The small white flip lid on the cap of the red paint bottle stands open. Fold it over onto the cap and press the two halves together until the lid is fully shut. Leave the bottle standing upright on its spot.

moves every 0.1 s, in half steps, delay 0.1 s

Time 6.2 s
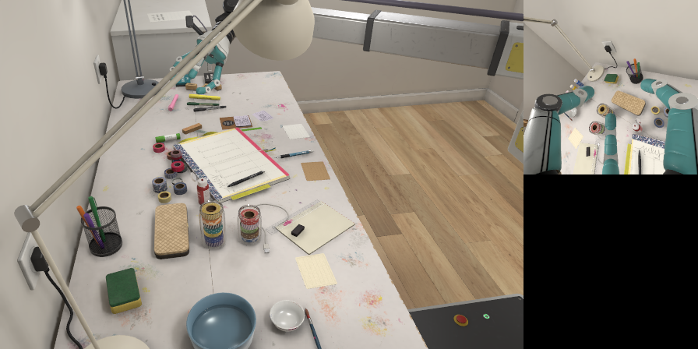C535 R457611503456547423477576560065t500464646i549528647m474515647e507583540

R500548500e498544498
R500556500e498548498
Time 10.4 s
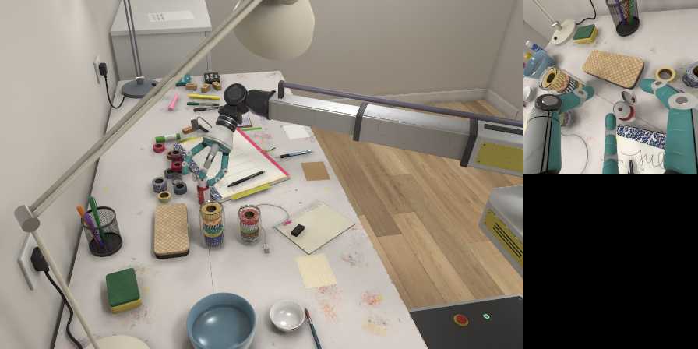C535 R460676494462562432483568572060t500464646i542524647m474515647e507638527

Ri493496503
Ri490494502
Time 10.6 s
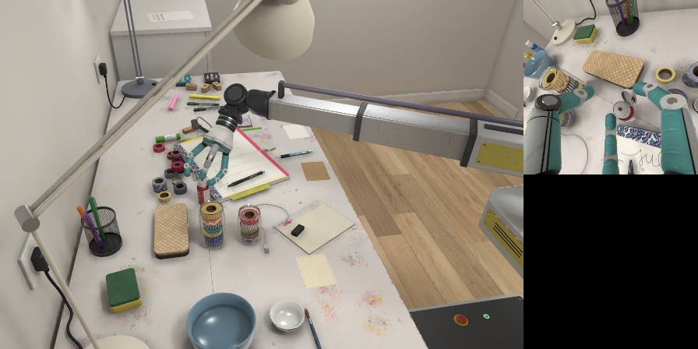C535 R460676494462562432483568572058t500464646i539523650m474515647e507638527

Ri488493500
Ri488493499
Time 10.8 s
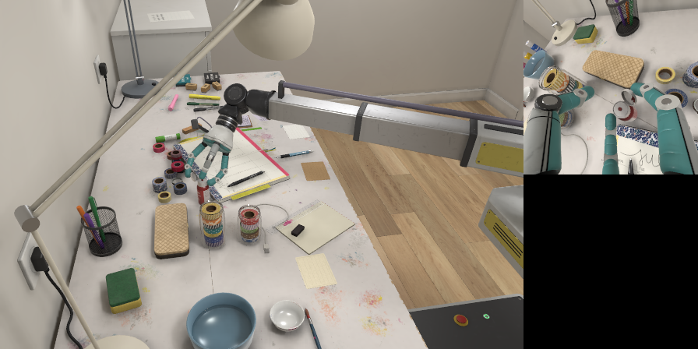C535 R460676494462562432483568572053t500464646i533519651m474515647e507638527

Ri487493499
Ri488493498
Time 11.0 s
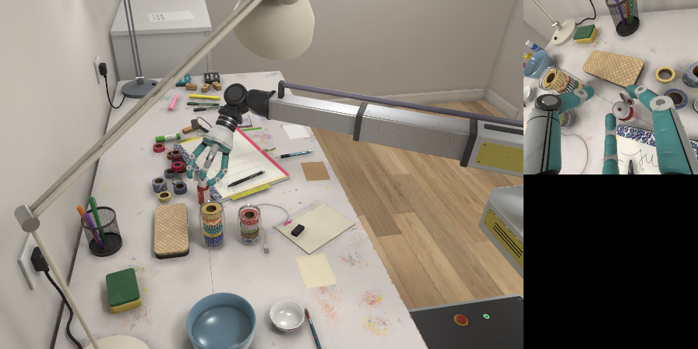C535 R460676494462562432483568572048t500464646i526515651m474515647e507638527

Ri488493498
Ri487493497
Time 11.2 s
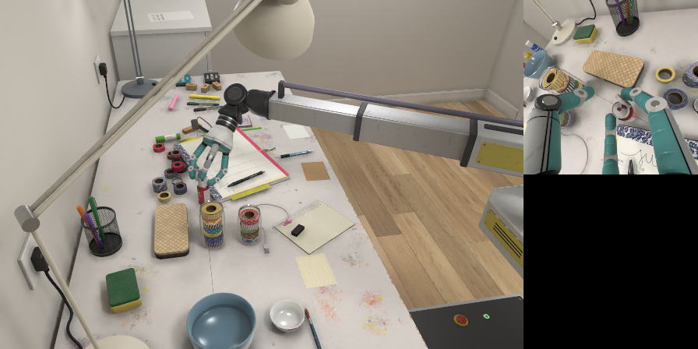C535 R460676494462562432483568572043t500464646i519511650m474515647e507638527

Ri488493496
Ri491495497
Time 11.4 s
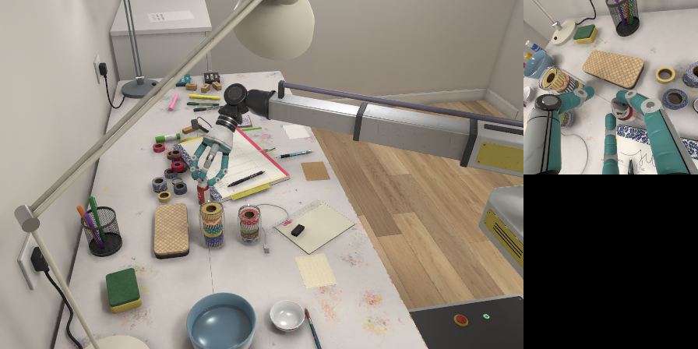C535 R460676494462562432483568572037t500464646i512507648m474515647e507638527

Ri496498498
Ri499500500
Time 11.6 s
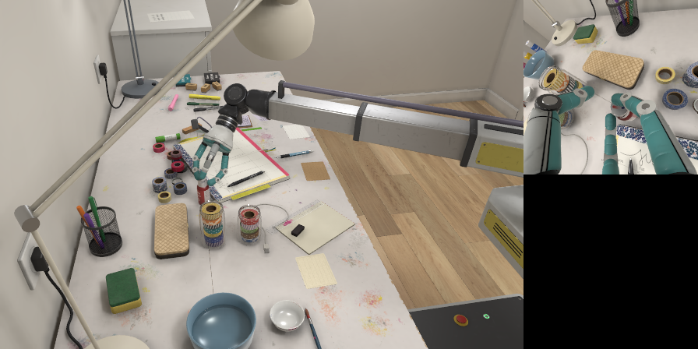C535 R460676494462562432483568572033t500464646i507504646m474515647e507638527

hold
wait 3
Rt500515501i508505500m491506500
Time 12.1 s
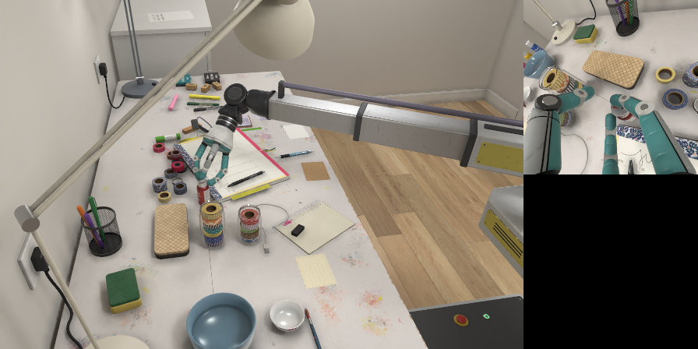C535 R460676494462562432483568572033t500465646i507504646m474515647e507638527

Rt500509504
Rt500510503i508504499
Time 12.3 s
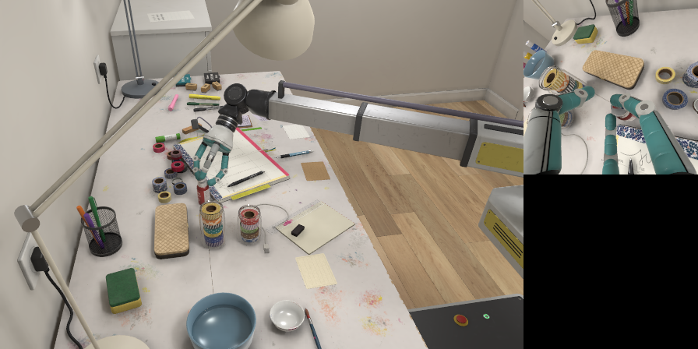C535 R460676494462562432483568572033t500472647i510506646m470518647e507638527

Rt500514500i508505499
Rt500517497i509505500
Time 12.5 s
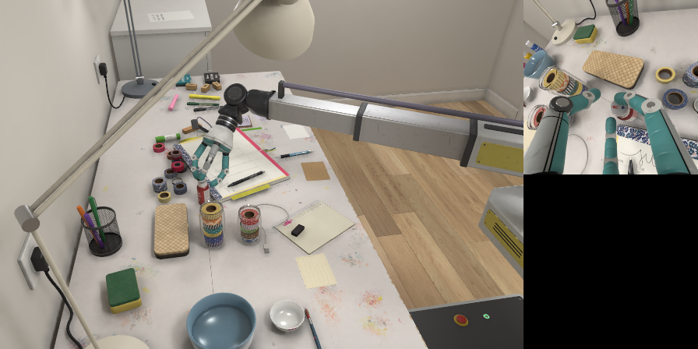C535 R460676494462562432483568572038t500476650i514508646m465521647e507638527

Ri511506501m499500500
Ri512507501
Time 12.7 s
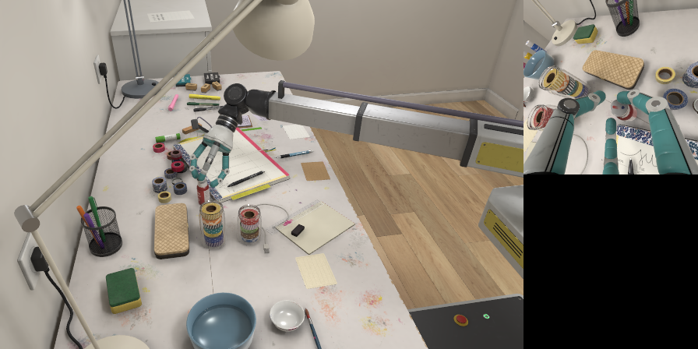C535 R460676494462562432483568572034t500488648i520511646m465521647e507638527

Ri510506501
Rt500501500
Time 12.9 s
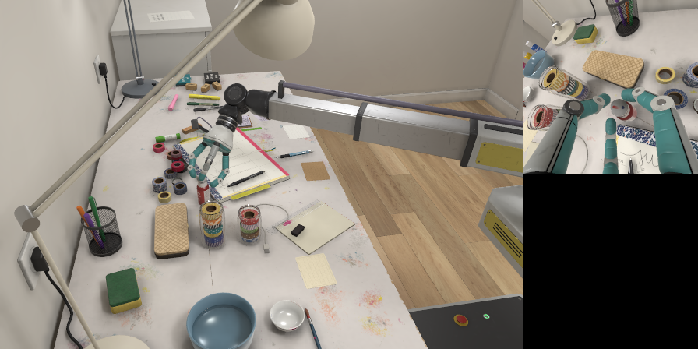C535 R460676494462562432483568572037t500491647i527515646m464521647e507638527

hold
hold
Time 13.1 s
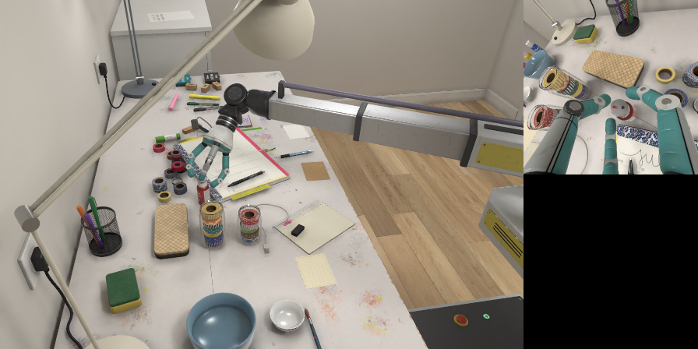C535 R460676494462562432483568572040t500492647i531518647m464521647e507638527

R496498515
R494500527
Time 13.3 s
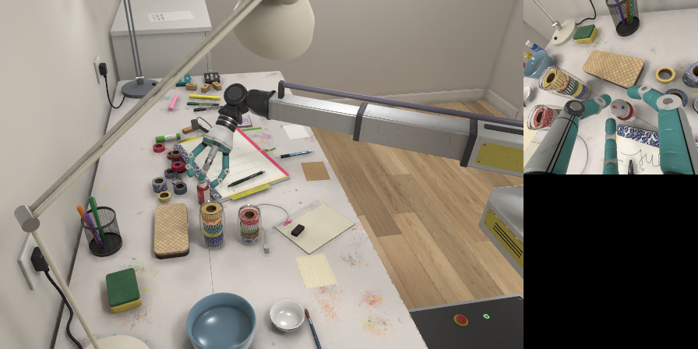C535 R459676494462562432483568572040t500492647i531518647m464521647e507638528

R498504525502500498500
R506510509506500497500
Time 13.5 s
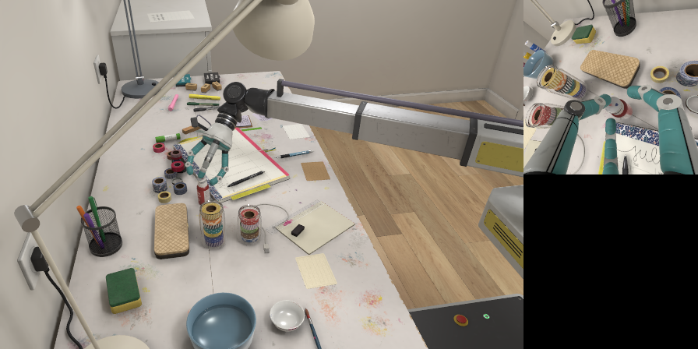C535 R459677498462563432483567572040t500492647i531518647m464521647e506638531

R508510501506500497500
R506510499506500497500
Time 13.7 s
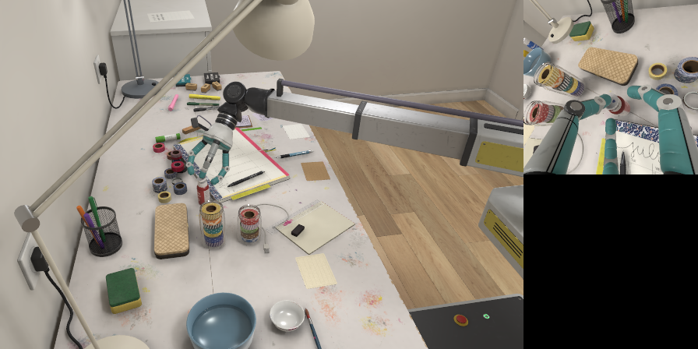C535 R460678498463565434484566573040t500492647i531518647m464521647e507638530

R502508500506500497500
R500508498506500497500
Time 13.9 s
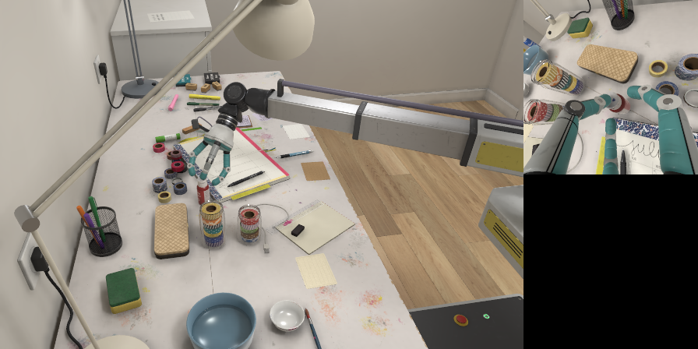C535 R460679498463566435484565574041t500491647i531518647m464521647e507638529

Rt500502499
Rt500503498
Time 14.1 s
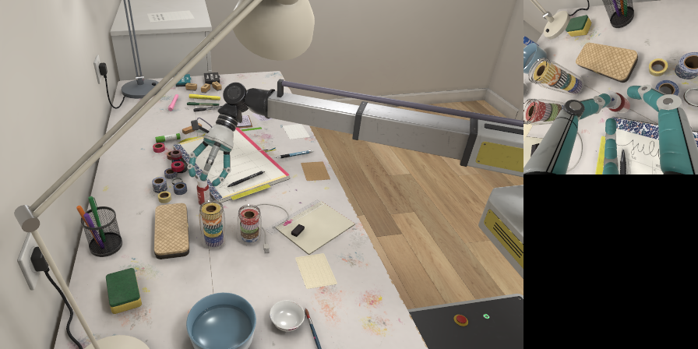C535 R460679498464567435485564575042t500490648i531518647m464521647e506638529

Rt500506497
Rt500507497
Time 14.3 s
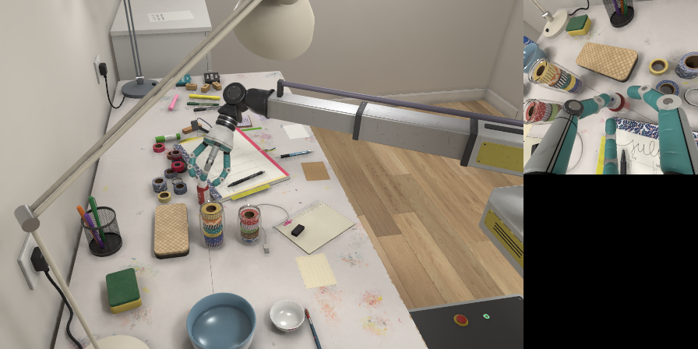C535 R460679498464567435485564575041t500491647i531518647m464521647e506638529

Rt500508497
hold
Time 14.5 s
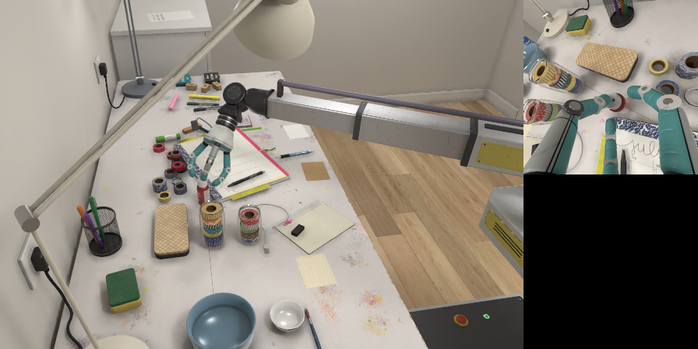C535 R460679497464567435485565575040t500493646i531518647m464521647e506638529

hold
R498506502
R498508502504500497500t500506498
hold
R498508500t500506498
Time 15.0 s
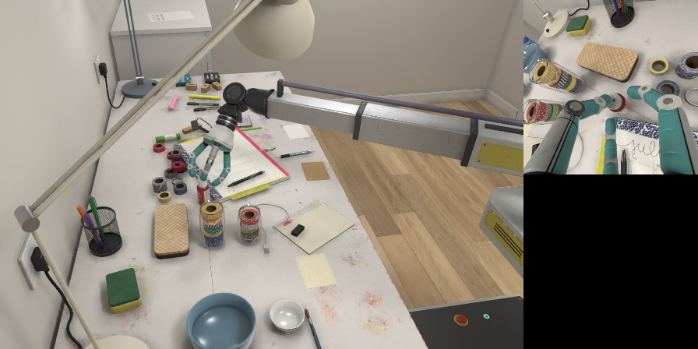C535 R460679497464567435485565575041t500492647i531518647m464521647e506638529

hold
Rt500507497
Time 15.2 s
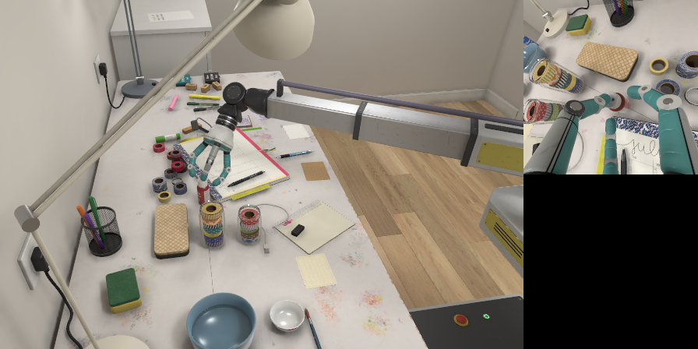C535 R460679498464567435485565575041t500491648i531518647m464521647e506638529

Rt500508496
Rt500509495
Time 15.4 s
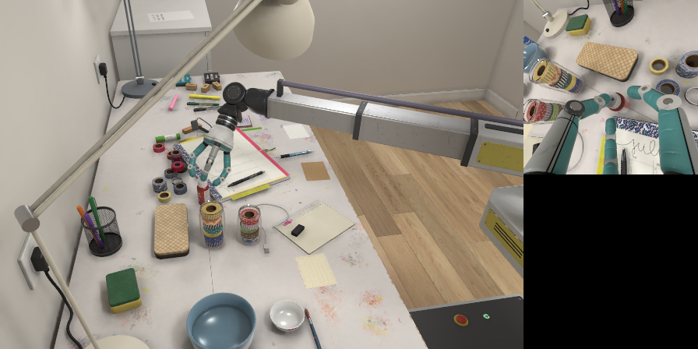C535 R460679498464567435485565575041t500491647i531518647m464521647e506638529

Rt500509495
Rt500509495
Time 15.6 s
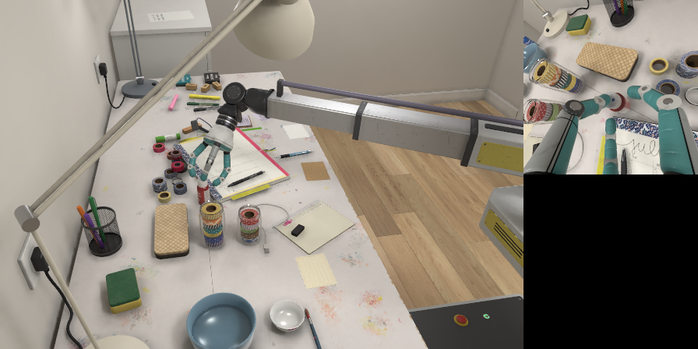C535 R460679497464567435485565575041t500492646i531518647m464521647e506638529

R498502502500500502500t500480500i492495500m513493500
R498490502495500505500t500473499i495497500m509494500
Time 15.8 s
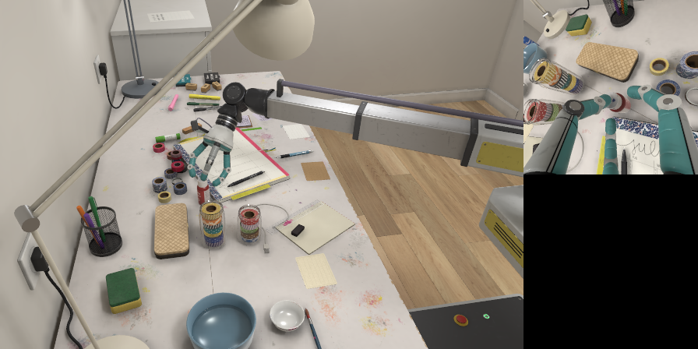C535 R460679498464567435485565575040t500484646i528516647m470518647e506638529

R504474499487502510500t500466498i499500500m504497500
R516462497482506511500t500483500i506503500m496502500
